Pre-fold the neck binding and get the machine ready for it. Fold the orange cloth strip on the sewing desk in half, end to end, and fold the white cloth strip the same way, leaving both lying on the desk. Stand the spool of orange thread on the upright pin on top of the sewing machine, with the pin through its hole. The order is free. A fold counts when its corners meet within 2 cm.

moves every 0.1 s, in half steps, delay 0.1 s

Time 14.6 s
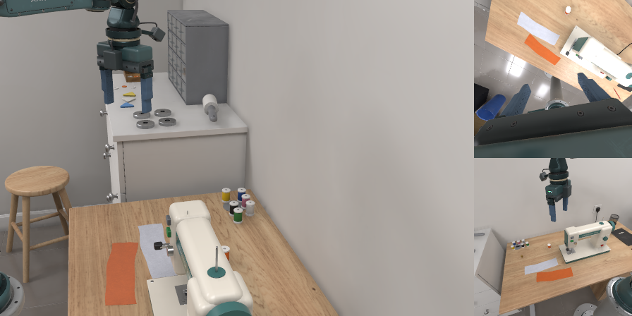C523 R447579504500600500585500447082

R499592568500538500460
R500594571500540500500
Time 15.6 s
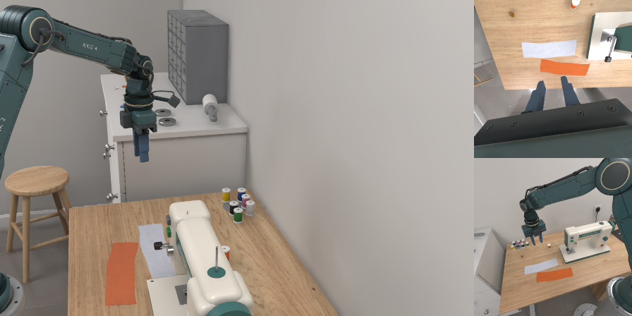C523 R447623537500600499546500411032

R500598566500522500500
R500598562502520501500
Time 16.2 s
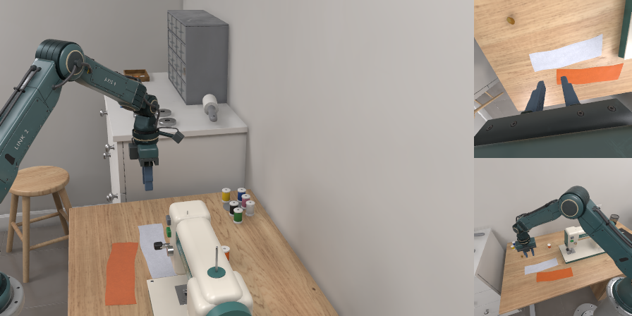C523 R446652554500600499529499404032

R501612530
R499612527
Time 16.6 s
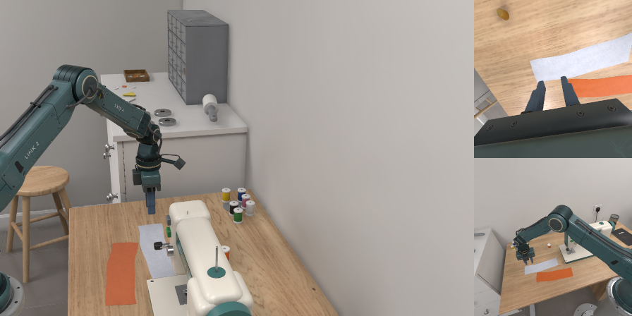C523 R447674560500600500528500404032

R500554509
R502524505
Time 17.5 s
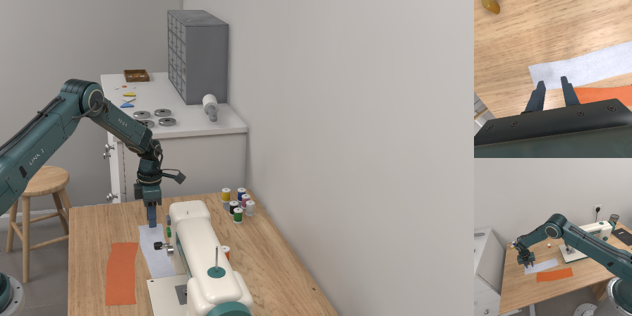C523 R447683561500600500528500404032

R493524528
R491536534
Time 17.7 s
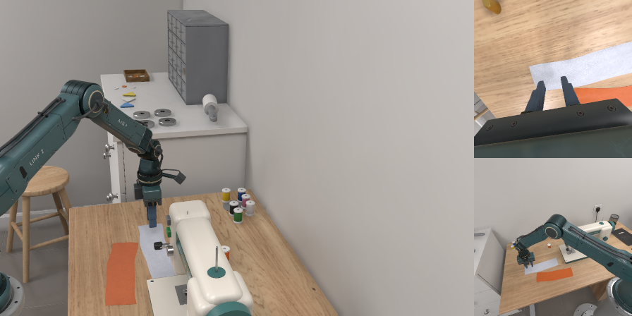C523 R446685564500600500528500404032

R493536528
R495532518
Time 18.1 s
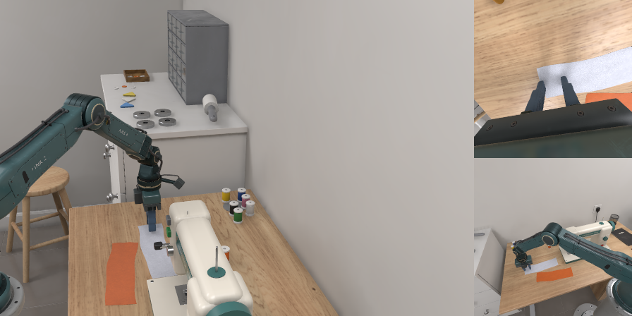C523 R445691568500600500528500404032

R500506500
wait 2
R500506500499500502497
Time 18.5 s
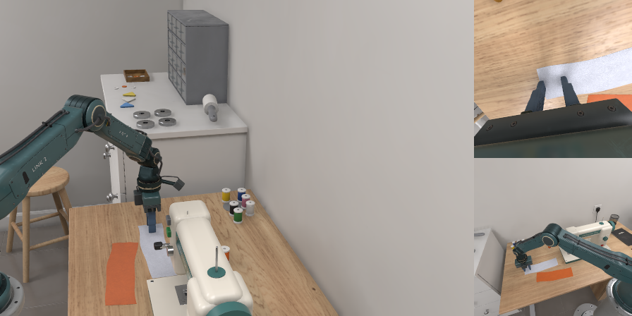C523 R445691568500600500528500404032

hold
hold
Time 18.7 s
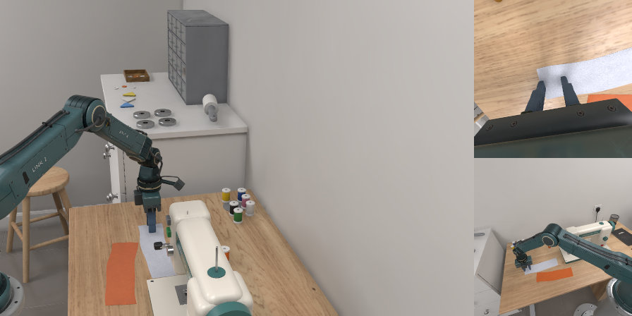C523 R445691568500600500528500404032

R499506497
R499506497500500500497
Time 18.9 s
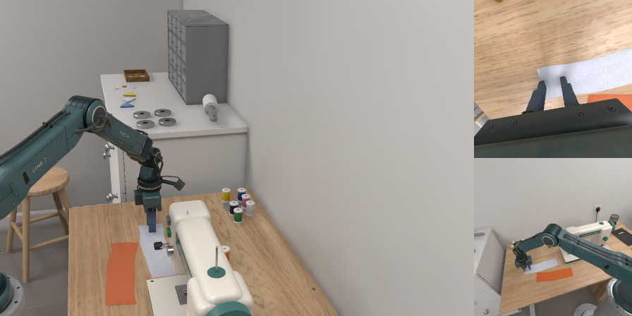C523 R445691568500600500528500404029

hold
R499506497498500499497
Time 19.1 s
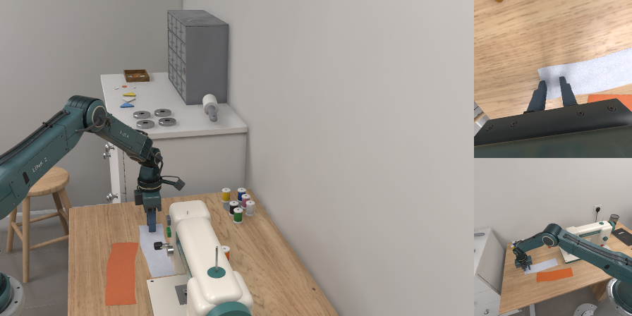C523 R445691568500600500528500404026

hold
R499506497500500500497
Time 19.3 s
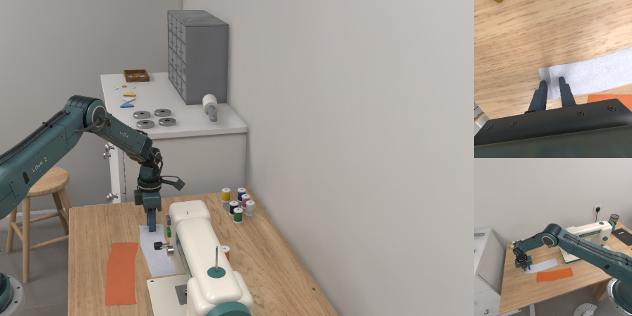C523 R445691568500600500528500404023

hold
R499508497499500502497
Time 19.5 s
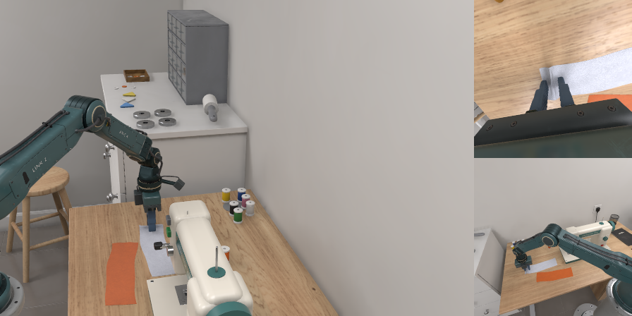C523 R445691568500600500528500404021

hold
R499508497498500499497
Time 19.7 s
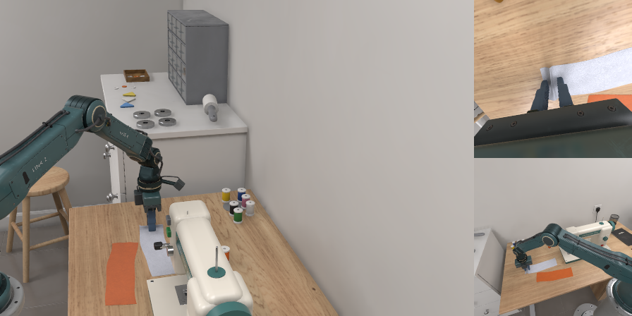C523 R445691568500600500528500404018

R499506497
R499506497500500500497
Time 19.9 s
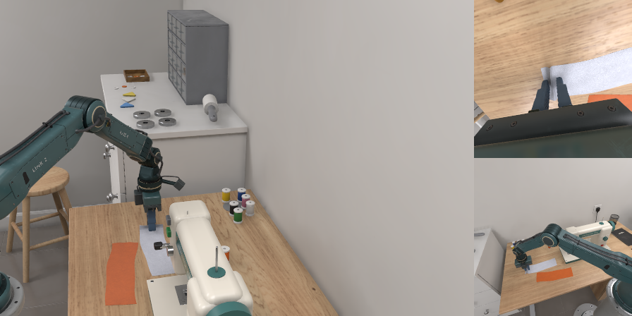C523 R445691568500600500528500404015

hold
R500508496499500502497
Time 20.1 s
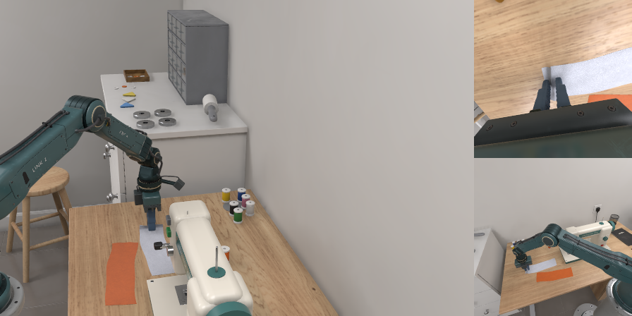C523 R445691568500600500528500404012

hold
R500506496498500499497
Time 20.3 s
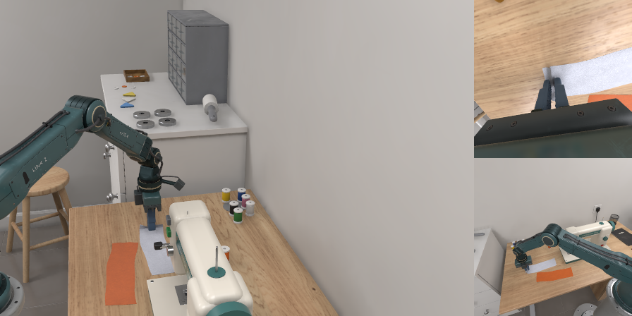C523 R445691568500600500528501404009

hold
R497508496498500499497
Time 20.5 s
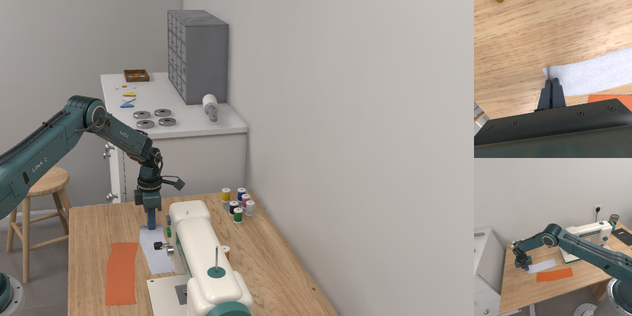C523 R445691568500600500528500404002

hold
hold
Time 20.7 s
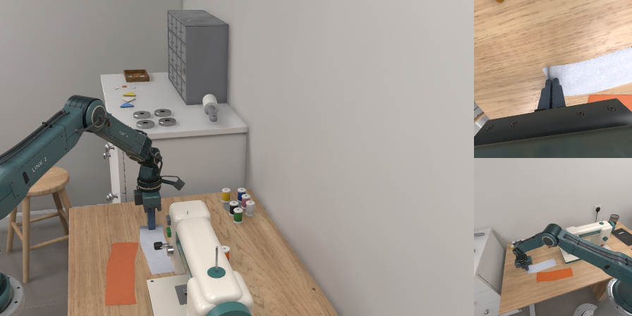C523 R445691568500600500528500404002

R499508497499500502507
hold
hold
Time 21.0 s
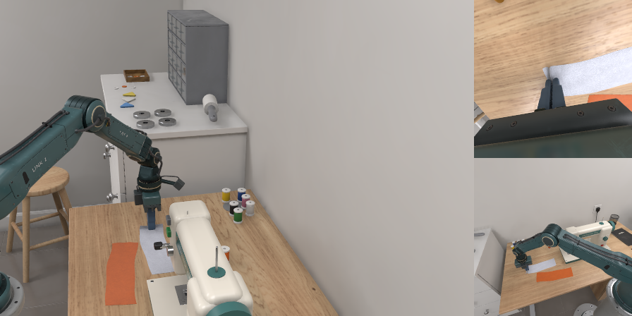C523 R445691568500600500528500404002

hold
hold
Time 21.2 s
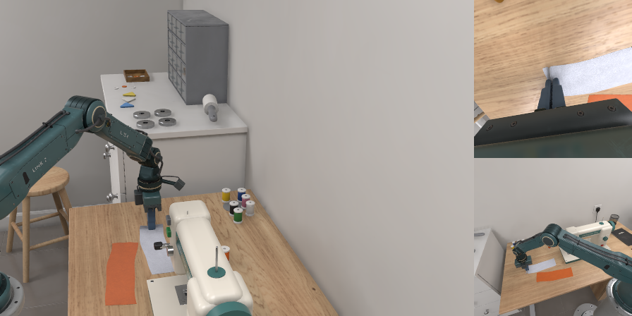C523 R445691568500600500528500404002

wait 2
R504474497
R507440499
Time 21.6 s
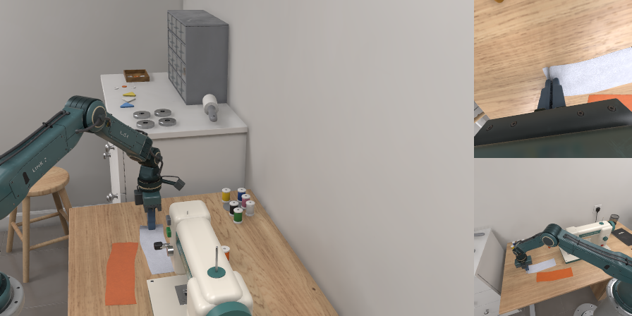C523 R445691568500600500528500404002

R514400503
R514384503
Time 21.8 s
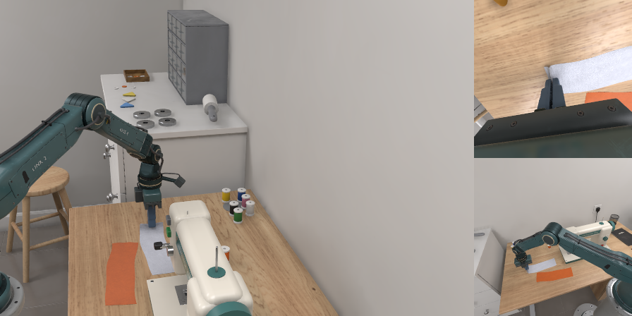C523 R446685568500600500528500404002

R516372504
R513370505
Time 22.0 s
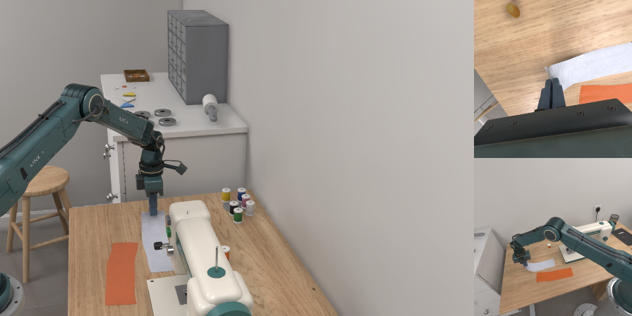C523 R447676568500600500528500404002

R510372506
R508372507
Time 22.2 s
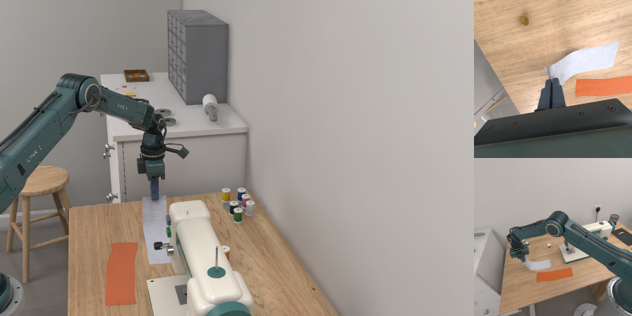C523 R449664569500600500528500404002

R506374506
R504376505
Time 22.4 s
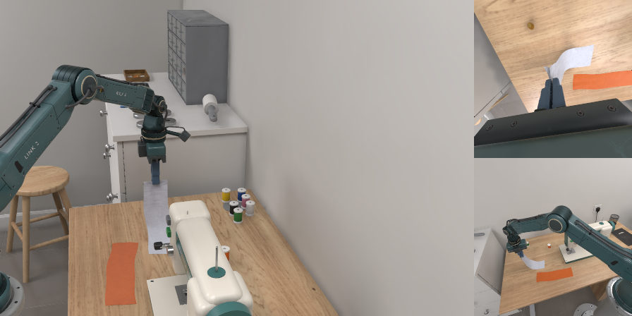C523 R449652569500600500528500404002

R506400497
R509432484
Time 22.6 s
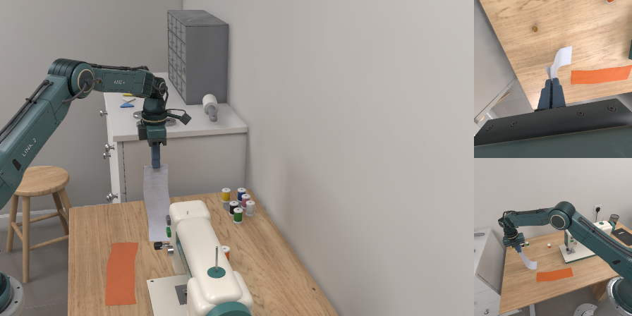C523 R450640570500600500528500404002

R513478459
R518520439
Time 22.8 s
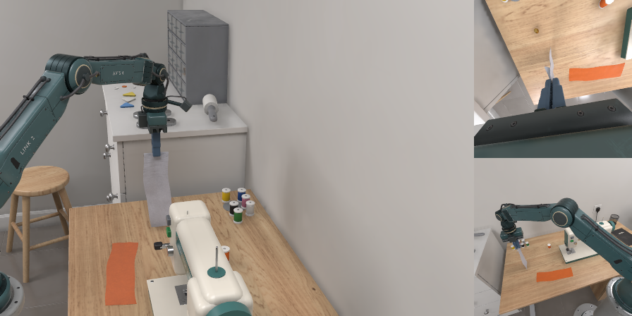C523 R451632569500600500528500404002

R522558423
R525580418
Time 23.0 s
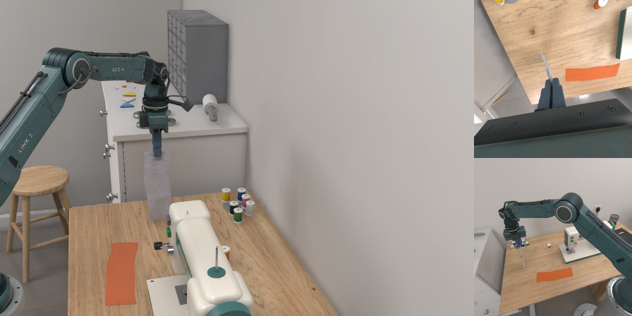C523 R453634562500600500528500404002

R523590417
R523594417
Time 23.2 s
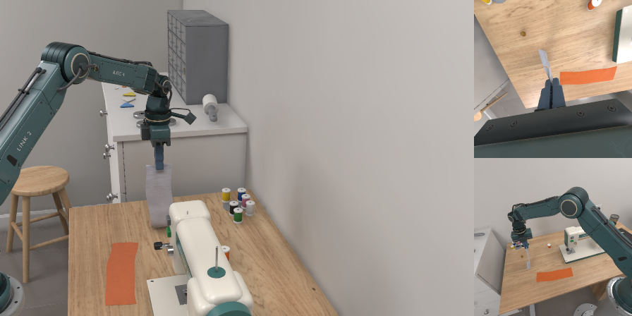C523 R455642554499600500528500404002

R523596417
R523596421
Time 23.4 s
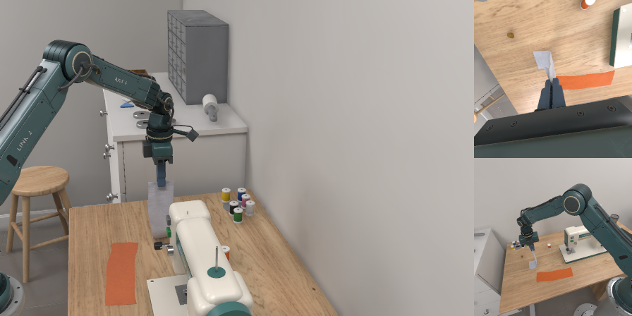C523 R457651546500600500528500404002

R519586437
R512576458
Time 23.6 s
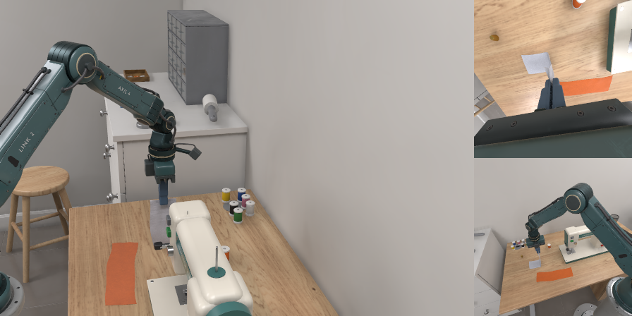C523 R459658540499600500528500404002

R498556503
R487544543
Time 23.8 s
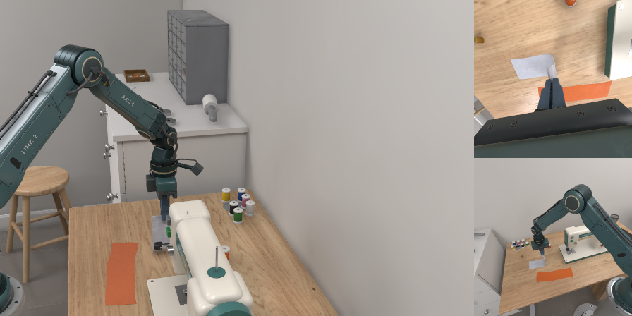C523 R460666536499600500528500404002

R478542581
R474554593
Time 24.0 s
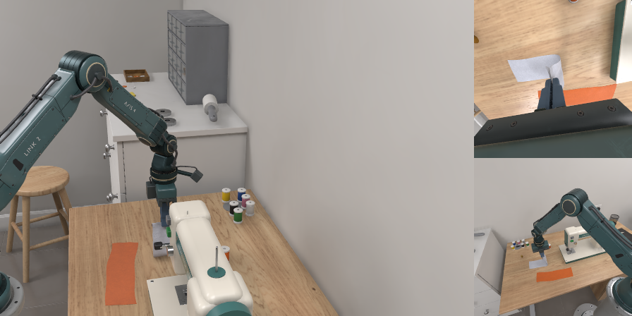C523 R459671540500600500528500404002

R475560582
R482556561
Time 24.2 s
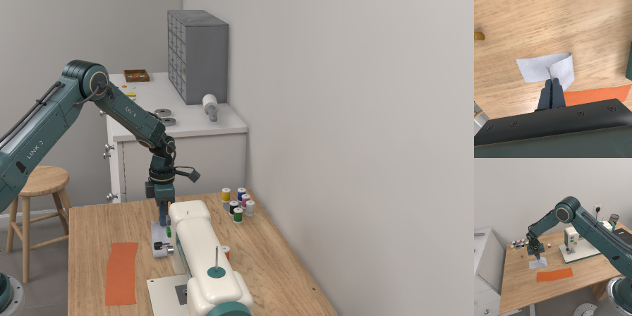C523 R456676549500600499528499404002

R491534532
hold
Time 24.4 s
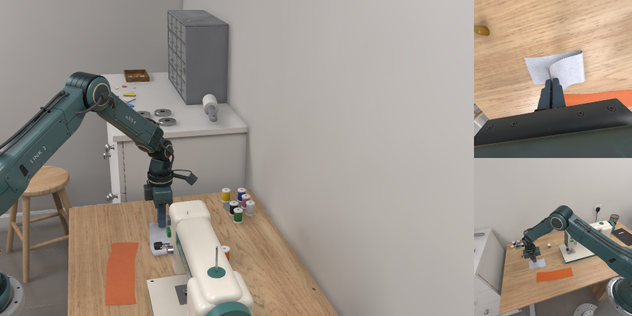C523 R455680554500600499528499404002

hold
R498500499
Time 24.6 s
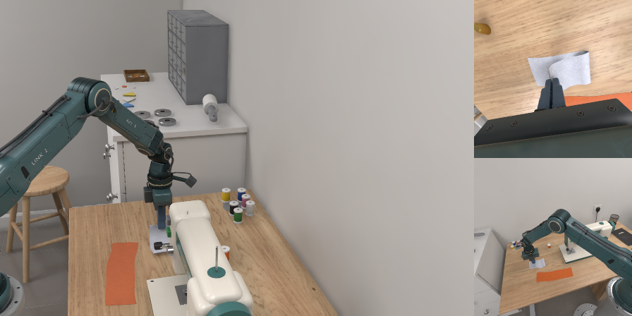C523 R454682555500600500528500404002

hold
hold
hold
